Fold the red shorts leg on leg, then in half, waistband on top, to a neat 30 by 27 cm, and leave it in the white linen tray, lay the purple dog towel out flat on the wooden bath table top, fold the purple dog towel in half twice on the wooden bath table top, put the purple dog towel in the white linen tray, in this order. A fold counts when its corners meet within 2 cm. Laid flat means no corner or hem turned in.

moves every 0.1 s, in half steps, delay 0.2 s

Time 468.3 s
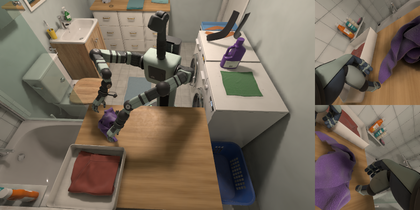C555 R398723400493599492433490426044t513511604i517568605m504568605r489568602e391664478 L426736352493599493574510567031t512493604i518450606m503450605r489449602e509666399

hold
L502504503
L502512503500502500500
L500518503502504499500
L500522503502504499500
L501526504502506499500
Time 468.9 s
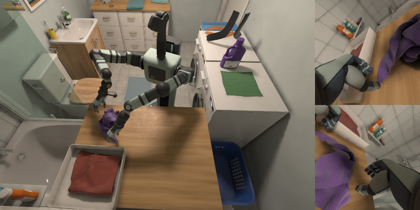C555 R398723400493599492433490426044t513511604i517568605m504568605r489568602e391664478 L426738352493600494575509565031t512493604i518450606m503450605r489449602e509668398

L502524503
L502524503500502500500
L502524503
L502518503
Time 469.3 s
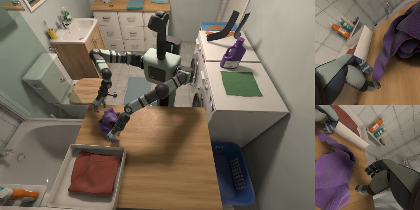C555 R398723400493599492433490426044t513511604i517568605m504568605r489568602e391664478 L425744352494600495577508563031t512493604i518450606m503450605r489449602e508672398

L504514502500500500500
L504508502
hold
hold
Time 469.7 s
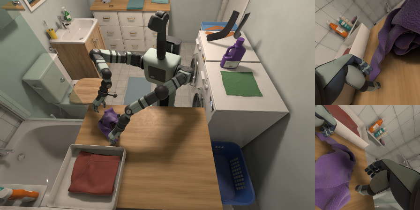C555 R398723400493599492433490426044t513511604i517568605m504568605r489568602e391664478 L425747353494600495577508563030t512493604i518450606m503450605r489449602e508673398

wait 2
Lt502480500
Lt502475500
Lt502475499
Lt502484498
Lt501492499
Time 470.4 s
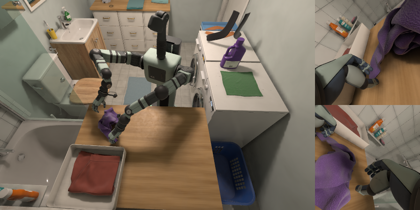C555 R398723400493599492433490426044t513511604i517568605m504568605r489568602e391664478 L425747353494600495577508563013t514476605i518450606m503450605r489449602e508674398

hold
hold
hold
hold
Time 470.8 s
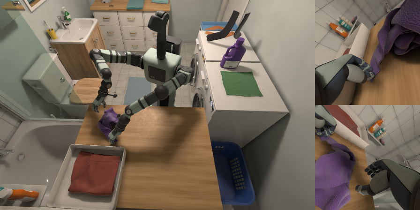C555 R398723400493599492433490426044t513511604i517568605m504568605r489568602e391664478 L425747353494600495577508563002t515465604i518450606m503450605r489449602e508674398

Lt497500501i500505500m500503500r500504500
Lt497498501i500507500m500505500r500506500
Lt498497500i500507499
Lt499494500i500509498m500505500r500506500
Li500508498m500505500r500506500
Lm500505500r500506500
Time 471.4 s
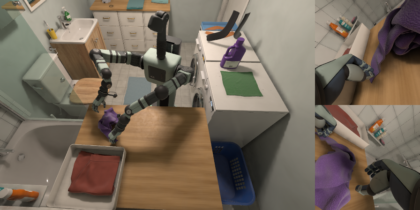C555 R398723400493599492433490426044t513511604i517568605m504568605r489568602e391664478 L425747353494600495577508563000t513464605i518455606m503454605r489455602e508674398

Lm500506500
Lt502487496i498507497m500503498r501503499
Lt505470486i497516492m501507495
Lt508458473i496524486m502511492
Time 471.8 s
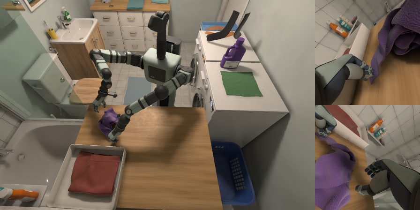C555 R398723400493599492433490426044t513511604i517568605m504568605r489568602e391664478 L425747353494600495577508563000t511463605i519458606m503458606r489460603e508674398

Lt510458469i496526484m502513492
hold
Lt509466473
Lt509475479m501505497
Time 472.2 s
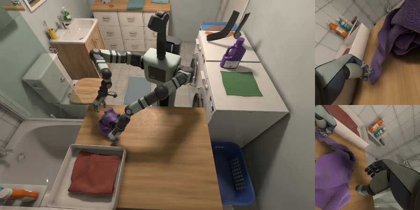C555 R398723400493599492433490426044t513511604i517568605m504568605r489568602e391664478 L425747353494600495577508563000t511448600i518461604m503463602r490462602e508674398

Lt509476480i496522486
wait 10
L503492500t509476481
L504486502t506488491i498513493m500498500r499494501
L504484502497498502500t503512503i500494500m499484504r499487502
L505486504495496506500t502538507i501476502m499475505r498475501
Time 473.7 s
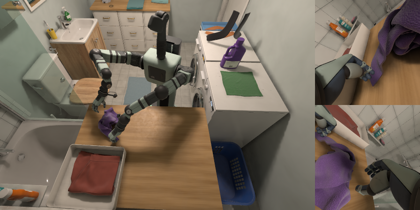C555 R398723400493599492433490426044t513511604i517568605m504568605r489568602e391664478 L425746353494600495577508563000t511445598i518462604m504466601r490461602e508673398

L510488510491494512500m499471505r500479500
L514490515486490515500i500475503m498474506
L515494516486490515500t501536508i500478504m500482504r501493499
L514496515488492511500i499490500m501493500
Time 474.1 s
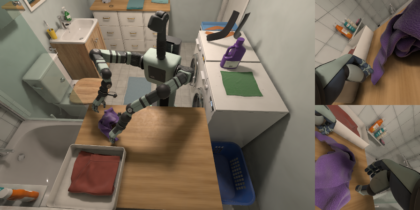C555 R398723400493599492433490426044t513511604i517568605m504568605r489568602e391664478 L426744353488599489574516566000t511460600i519451604m503446604r489439603e510670397

L507498510495496506500m501497500e508504494
L504498505t500503500
L504500502500500500500
L503498500
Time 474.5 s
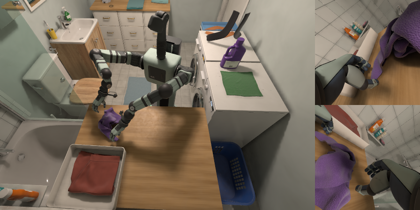C555 R398723400493599492433490426044t513511604i517568605m504568605r489568602e391665478 L428744356482597482569526568039t513486605i518435605m503435605r489434602e514667395

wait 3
Lt500502500i500511500m500511500r500512500
Li500510501m500511501
Li500510501m500511500r500512500
Li500507500m500506500
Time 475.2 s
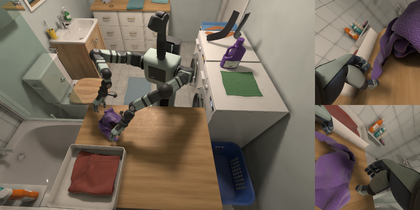C555 R398723400493599492433490426044t513511604i517568605m504568605r489568602e391665478 L428744356482597482569526568038t512487605i518436605m503437605r489436602e514667395

Lm500504499
hold
hold
hold
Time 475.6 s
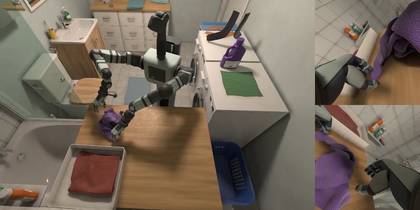C555 R398723400493599492433490426044t513511604i517568605m504568605r489568602e391665478 L428744356482597482569526568028t512489605i518448606m503448605r489448602e514667395

hold
L504506502
L504514502
L503516500
L503514500
L501508502
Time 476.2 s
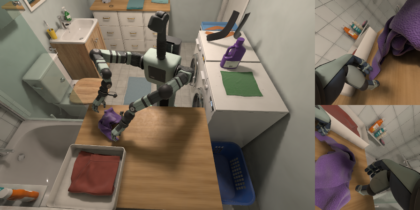C555 R398723400493599492433490426044t513511604i517568605m504568605r489568602e391665478 L428746356482597482569525568028t512489605i518448606m503449605r489448602e513669395

hold
L503504500
Lt500500499
hold
Lt500501499
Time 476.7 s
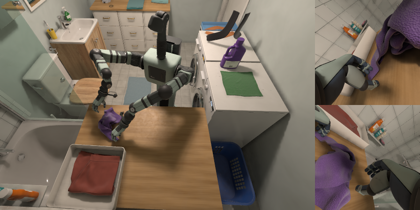C555 R398723400493599492433490426044t513511604i517568605m504568605r489568602e391665478 L428747356482597482569525568027t512489604i518448606m503449605r489448602e513670395

Lt500502500
Lt500497501
Lt502487502
Lt501484502
Lt501485502
Lt500482499
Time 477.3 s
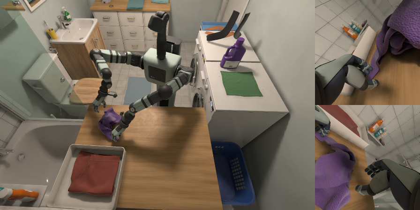C555 R398723400493599492433490426044t513511604i517568605m504568605r489568602e391665478 L428747356482597482569525568019t513481605i518448606m503449605r489448602e513670395

Lt501478496
Lt502483495
Lt501501499
Lt500511501
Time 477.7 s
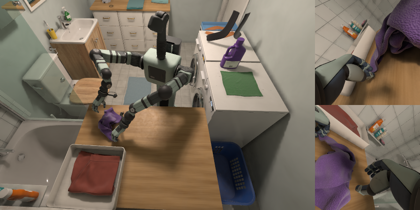C555 R398723400493599492433490426044t513511604i517568605m504568605r489568602e391665478 L428748356482597482569525568000t513461604i518448606m503449605r489448602e513670395

Lt500512502
Lt500508501
hold
Lt500502500
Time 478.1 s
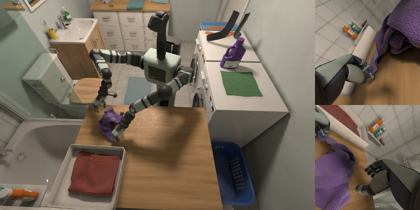C555 R398723400493599492433490426044t513511604i517568605m504568605r489568602e391665478 L428747356482597482569525568008t514469604i518448606m503449605r489448602e513670395

hold
Li500492499m500494500r500495500
hold
Li500493500
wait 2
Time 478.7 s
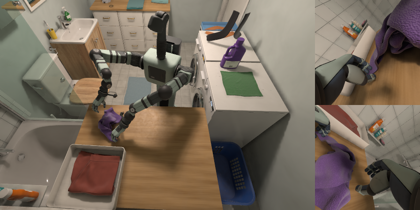C555 R398723400493599492433490426044t513511604i517568605m504568605r489568602e391665478 L428747356482597482569526568015t514471604i518442605m503444605r489444602e513670395

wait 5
L501500502502500499500
L501500502505500496500
L502500499507500492500
L502500499508500491500
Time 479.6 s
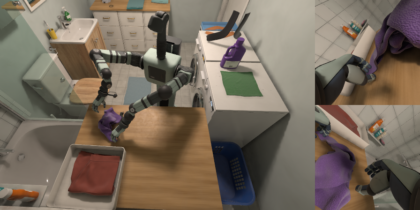C555 R398723400493599492433490426044t513511604i517568605m504568605r489568602e391665478 L428748356483597484569523568017t514471604i518440605m503443605r489443602e513670395

L500500500508500491500
L500502500507500492500
L503502500507500492500
L503500500506500495500
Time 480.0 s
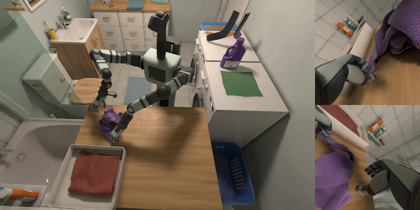C555 R398723400493599492433490426044t513511604i517568605m504568605r489568602e391665478 L427748355489599489571516569017t514471604i518440605m503443605r489443602e511671396

L503502500503500498500
hold
hold
hold
hold
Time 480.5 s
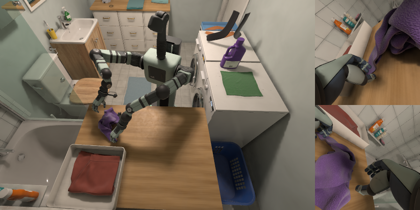C555 R398723400493599492433490426044t513511604i517568605m504568605r489568602e391665478 L427748355492599492571511570017t514471604i518440605m503443605r489443602e509672397

Lt500497500i500509500m500511499r500512499
Li500510500m500512498r501513498
Li500511499m500512497r501513497
Li500513497m501507498
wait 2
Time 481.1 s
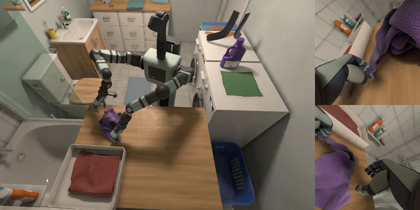C555 R398723400493599492433490426044t513511604i517568605m504568605r489568602e391665478 L427748355492599492571512570003t514469604i518450605m503456603r490457600e509671397

Li499504499m500501500
hold
Lt499499501
hold
Lt498500501
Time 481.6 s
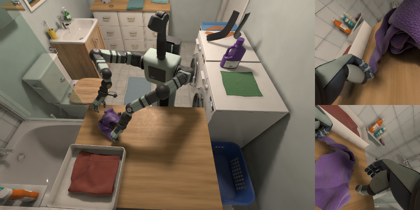C555 R398723400493599492433490426044t513511604i517568605m504568605r489568602e391665478 L427748355492599492571511570000t514468604i517457604m504458603r490458600e509672397

hold
L503500500t499502499i501495502m499495503r499494503
L506492501t499506499i501490502m499491503r499491503
L508484504t499511498i501486501m500488502r500489502
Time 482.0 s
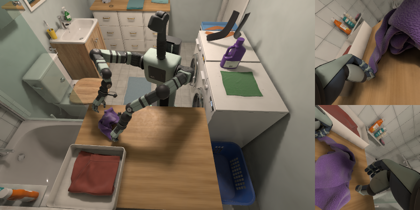C555 R398723400493599492433490426044t513511604i517568605m504568605r489568602e391665478 L427748355492599492571511570000t513467605i517457604m504458603r490458600e509672397

L508476507497496502500t499512499i500485500m500487500r500491500
L507474510494492505500t500511500i500489500m500488500r500490500
L502476513489486508500t500510501i499491500m500489500r500489500
L498480517486480511500t500511500i500491500m500489500r500488500
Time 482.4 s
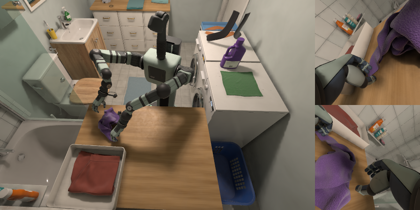C555 R398723400493599492433490426044t513511604i517568605m504568605r489568602e391665478 L428744356491599490569514571025t512479604i518440605m503442605r489444602e511668397

L493484520484478512500t500509500i500492500m500491500r500489500
L490488520482478513500i500495500
L490492520486482511500
L492494516489486508500
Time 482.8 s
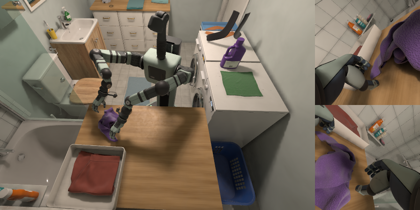C555 R398723400493599492433490426044t513511604i517568605m504568605r489568602e391665478 L427741359486597478557526578045t512489604i518431605m503431605r489432602e508666400

L496496508494492505500
hold
hold
hold
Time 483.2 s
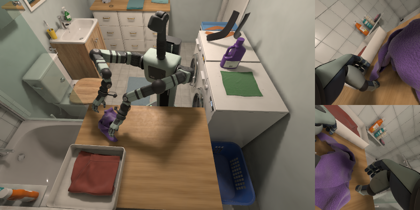C555 R398723400493599492433490426044t513511604i517568605m504568605r489568602e391665478 L424740362483594470548534581048t512491604i518430605m503430605r489430602e504667404

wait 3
Lt502485500i500499500m500499500r500499500
Lt502482500
Lt502484500i500499500r500499500
hold
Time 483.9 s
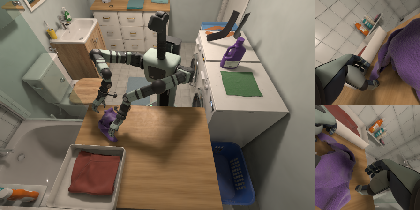C555 R398723400493599492433490426044t513511604i517568605m504568605r489568602e391665478 L425740362483594470548534581038t514481605i518430605m503429605r489429602e504667404

hold
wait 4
L501500504
L499502508498500501500
L497506510497500502500e493518498
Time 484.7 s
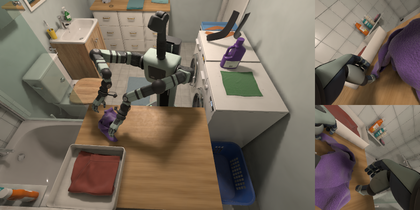C555 R398723400493599492433490426044t513511604i517568605m504568605r489568602e391665478 L425740362483594470548534581031t515473604i518429605m503429605r489429602e503667404

L496508511497500502500e494524495
L494510509495500504500e493524498
L495512506495500504500e492524499
L495516504e493526498
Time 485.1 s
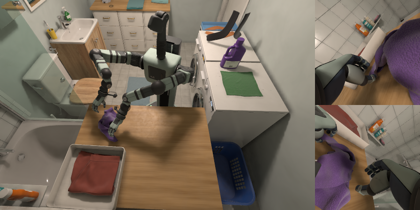C555 R398723400493599492433490426044t513511604i517568605m504568605r489568602e391665478 L423742363482593468548537580031t515473604i518429605m503429605r489429602e503671404

L496516498498500501500e496528495
L498514494e499524496
L497508490e496520498
L496502488e494516499
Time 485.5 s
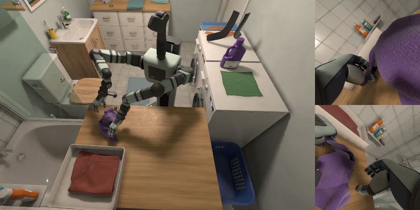C555 R398723400493599492433490426044t513511604i517568605m504568605r489568602e391664478 L421745364481592467547539579031t515473604i518429605m503429605r489429602e502676403

L494500489
L496500488
L495498486
L496498488
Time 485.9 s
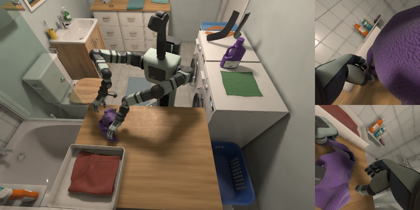C555 R398723400493599492433490426044t513511604i517568605m504568605r489568602e391664478 L420746361480592467547539579031t515473604i518429605m503429605r489429602e501678403

L498498494
hold
L503498500
hold
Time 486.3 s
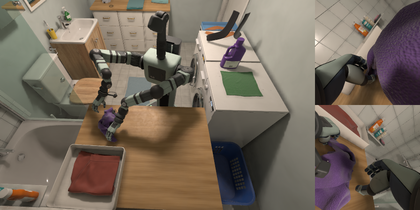C555 R398723400493599492433490426044t513511604i517568605m504568605r489568602e391664478 L418746358480592466547539579031t515473604i518429605m503429605r489429602e501679403

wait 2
L503496500
L503492500
L503490500
L504492499
L504494499
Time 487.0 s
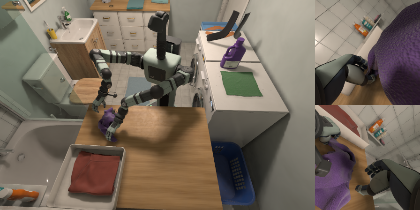C555 R398723400493599492433490426044t513511604i517568605m504568605r489568602e391664478 L418746358480592466547539579031t515473604i518429605m503429605r489429602e501678403

hold
hold
Lt500497500i500506500m500506500r500506500
Li501511501m500511501r499512501
Li501508502m499510502
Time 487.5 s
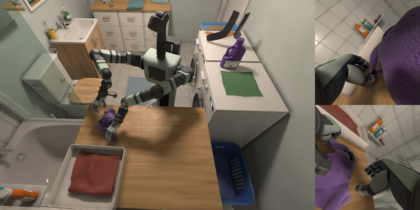C555 R398723400493599492433490426044t513511604i517568605m504568605r489568602e391664478 L419745358480592467547539579030t515473604i518430605m503429605r489429602e501678403

Li501508501m500510501r499512500
Li500511500m500512500r501512499
Li499513499m501513498r501512498
Li499513498m501512497r501511498
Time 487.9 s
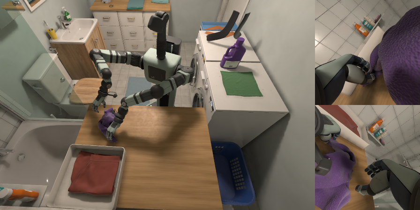C555 R398723400493599492433490426044t513511604i517568605m504568605r489568602e391664478 L419745358480592466547539579018t515470604i519439607m503440607r488441603e501678403

Li499510498
hold
hold
hold
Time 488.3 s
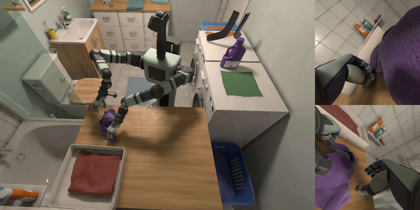C555 R398723400493599492433490426044t513511604i517568605m504568605r489568602e391664478 L419745358480592466547539579003t515470604i518454605m504455604r489455601e501678403

hold
Lt498497500i500503500m499501501r500501501
Lt498495500i500504500m499502502r500502501
Li500505499m500503501r500503501
Lt499493499i500506498m500505500r500504501
Lt499495499i500504499r500504500
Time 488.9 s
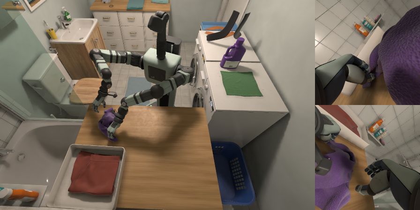C555 R398723400493599492433490426044t513511604i517568605m504568605r489568602e391664478 L419745358480592466547539579001t514470605i518456606m503456606r489457602e501678403

Lt501479492i498512496m501506497
Lt504464480i497521489m501510493
Lt507454469i497528484m502514491
Li498527484
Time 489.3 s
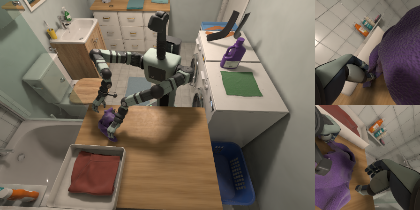C555 R398723400493599492433490426044t513511604i517568605m504568605r489568602e391664478 L419745358480592466547539579000t513470606i517457606m503457606r489461602e501678403

hold
Lt506457470
hold
hold
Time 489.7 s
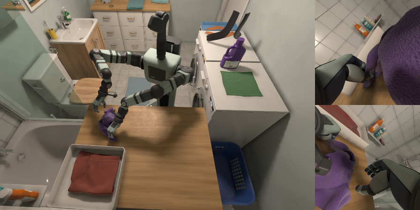C555 R398723400493599492433490426044t513511604i517568605m504568605r489568602e391664478 L419745358480592466547539579000t514466605i518457606m502458605r489462602e501678403

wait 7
R502496503 L505488504
R502492506498498501500e500494507 L505478504
R500484510498494501500e500488517 L508466504
R500480513497494502500e500488523 L511456504
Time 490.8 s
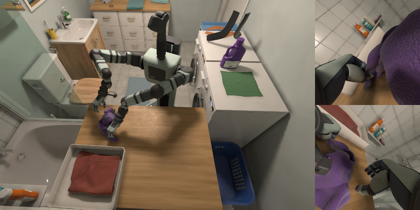C555 R398723400493599492434489426044t513511604i517568605m504568605r489568602e391664479 L419743358480592466547539579000t514466605i518457606m502458605r489462602e502676403

R500478513497492502500e498490524 L515446506
R500476513498492504500e496492525 L518440507
R501478512497492502500e498494524 L519440506
R503480510497492502500e498496524 L520442507
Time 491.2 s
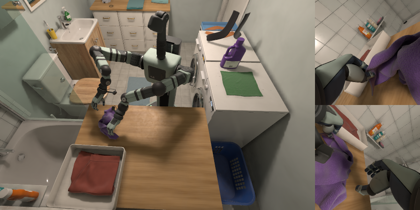C555 R397718403492599489438487422044t513511604i517568605m504568605r489568602e391661485 L421732359480592466547539579000t514466605i518457606m502458605r489462602e505668402

R502478509497490502500e498498524 L523442508500498500500
R503480508497490502500e500496523 L524444509
R502482506495492504500e498496521 L527446510500498500500
R504482505495492504500e498498521 L531448512500498500500
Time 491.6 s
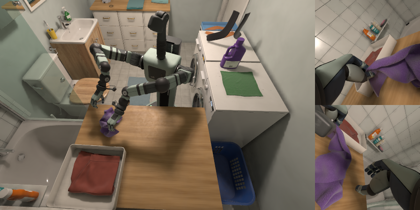C555 R397714404491599487444484419044t513511604i517568605m504568605r489568602e390660489 L425721360481592466547539579000t514466605i518457606m502458605r489462602e509661402

R504482505497490502500 L534448512500498500500
R504482505497492502500 L534448512500498500500
R502484506497492502500 L535448514500496500500
R504484505496490501500 L538448514
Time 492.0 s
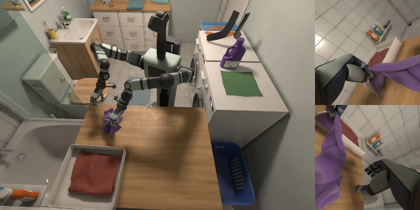C555 R397710405490598483450480416044t513511604i517568605m504568605r489568602e390660495 L432708363481592466545539580000t514466605i518457606m502458605r489462602e516651402

R504484505496490501500 L540448513
R504484505497492502500 L540450513500498500500
R504484505495492504500 L538450511
R504484505495490504500 L537452512500498500500e529464516
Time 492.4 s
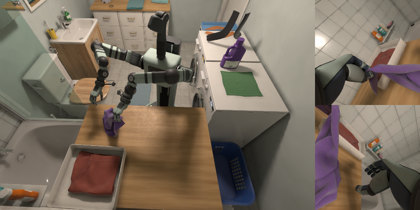C555 R397707406490597479456477413044t513511604i517568605m504568605r489568602e389662499 L440697366482592465544539581000t514466605i518457606m502458605r489462602e524643403

R504484505497490502500 L537452512498498501500e529464518
R503486508496492501500 L538450514498496501500e531462524
R505486506496492501500 L540452513498496501500e532462529
R506486505496490501500 L540452513
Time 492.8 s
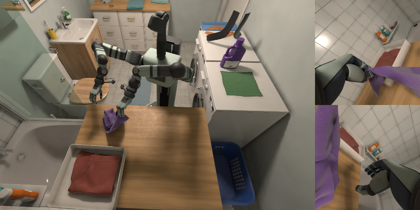C555 R397704407490596475463473411044t513511604i517568605m504568605r489568602e388664503 L448687368482592464542540581000t514466605i518457606m502458605r489462602e531635407

R508486504494490502500 L540452513498498501500
R509486506494490502500 L541454512
R509486506497490502500 L541454512497498500500e536472528
R508486507497490502500 L541454512497496500500e535470534
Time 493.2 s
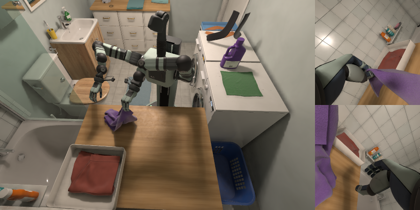C555 R398701408491595470470469410044t513511604i517568605m504568605r489568602e388667507 L456677371482591463540541582000t514466605i518457606m502458605r489462602e539629411

R508488507496492501500 L540458513498496501500e532480523
R506490505496494501500 L534466512498498501500
R506494501498494501500 L526474508
R506496501498496501500 L518482504
